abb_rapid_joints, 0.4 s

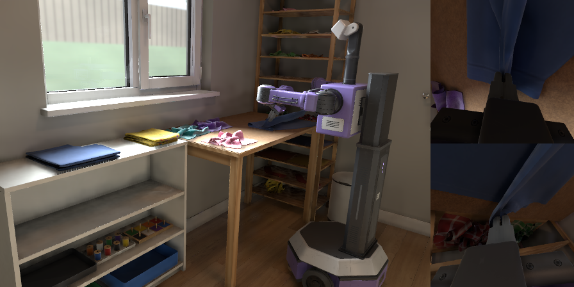R joints 108 93 78 117 -85 -90 -77, 496 -474 882, 47 -21 -86, 72 66 23, 2. L joints 93 14 87 97 -90 -92 17, 535 -66 846, 51 -11 -85, -85 10 -52, 4. Torso joints 613. Base. Camera -583 1818 1243, 62 -75 -25, -76 -64 3
T_ROB_R: MoveAbsJ [107.9,93.5,78.2,117.1,-84.9,-90.0,-76.8], vmax, fine, tool0;
T_ROB_R: g_MoveTo 2.1;
T_ROB_L: MoveAbsJ [92.9,13.6,86.6,96.7,-90.2,-92.4,17.0], vmax, fine, tool0;
T_ROB_L: g_MoveTo 3.9;
Set_torso [613.0];
Set_base [0.0,0.0,0.0];

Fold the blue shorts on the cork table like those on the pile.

T_ROB_R: MoveAbsJ [107.2,103.6,75.9,123.8,-89.3,-83.0,-97.2], vmax, fine, tool0;
T_ROB_R: g_MoveTo 0.0;
T_ROB_L: MoveAbsJ [93.6,12.6,82.3,100.0,-95.8,-94.4,21.5], vmax, fine, tool0;
T_ROB_L: g_MoveTo 0.0;
Set_base [0.1,0.0,0.0];
